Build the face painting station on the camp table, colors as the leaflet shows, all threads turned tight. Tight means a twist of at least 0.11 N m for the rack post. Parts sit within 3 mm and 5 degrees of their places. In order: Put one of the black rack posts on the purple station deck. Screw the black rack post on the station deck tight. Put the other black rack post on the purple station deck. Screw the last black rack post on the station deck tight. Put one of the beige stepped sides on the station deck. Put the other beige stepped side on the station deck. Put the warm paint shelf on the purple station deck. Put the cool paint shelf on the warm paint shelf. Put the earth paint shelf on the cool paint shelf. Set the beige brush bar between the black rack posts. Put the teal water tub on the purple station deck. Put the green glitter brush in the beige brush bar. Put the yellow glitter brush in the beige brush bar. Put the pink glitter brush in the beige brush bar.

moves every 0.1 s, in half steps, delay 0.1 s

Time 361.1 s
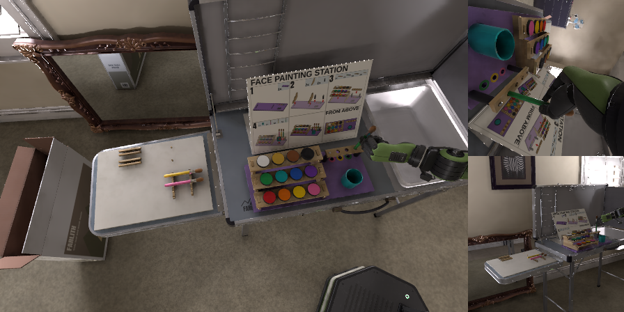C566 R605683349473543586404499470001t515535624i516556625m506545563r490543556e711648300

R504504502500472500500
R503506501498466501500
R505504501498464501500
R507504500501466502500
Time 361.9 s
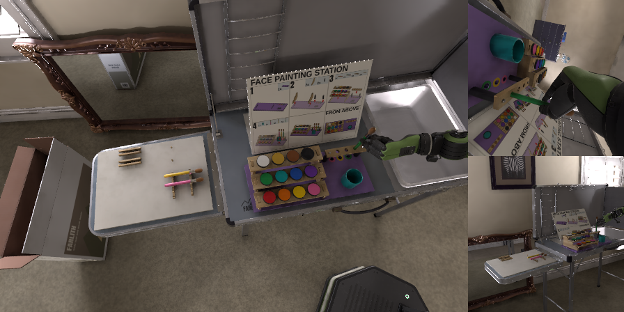C566 R606684349442542570422498437001t515535624i516556625m506545563r490543556e714633307

hold
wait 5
R497502499501502502500
R497504499499506503500
R499508498498510501500
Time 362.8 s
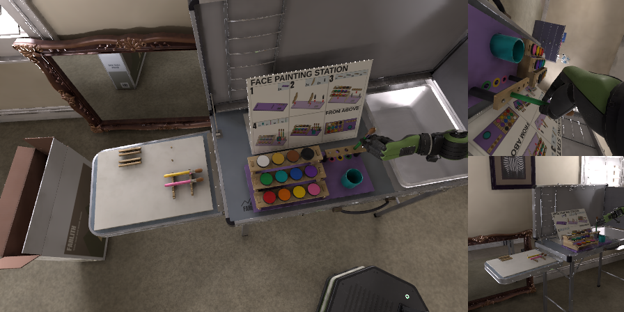C566 R606684349443542571422498438001t515535624i516556625m506545563r490543556e714633307

R499510498498512501500
R499512498500514500500
R499512498501514502500
R499512498501514502500
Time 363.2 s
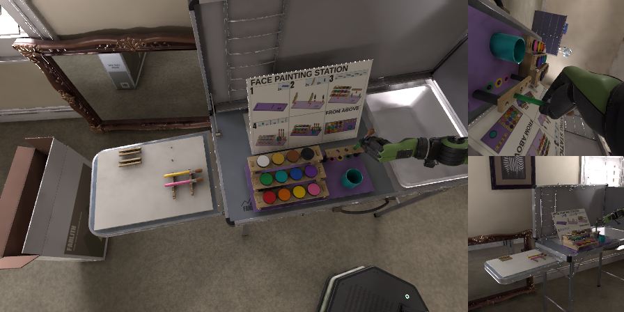C566 R606686349449542575417497445001t515535624i516556625m506545563r490543556e714638304

R497510499500514500500
R499510498500514500500
R498512497500512500500
R496512498500512500500
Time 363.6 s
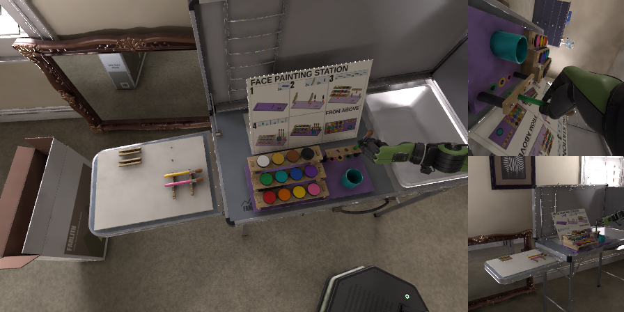C566 R606689349456542580412497453001t515535624i516556625m506545563r490543556e714644301

R497510499500510500500
R497512499500510500500
R499512498500508500500
R499512498500506500500
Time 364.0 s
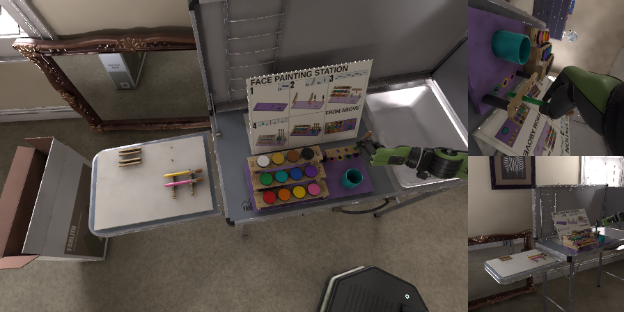C566 R606691348462542583408497460001t515535624i516556625m506545563r490543556e713650298

R499510498500506500500
R500512500
R500512500500504500500
R498510501500504500500
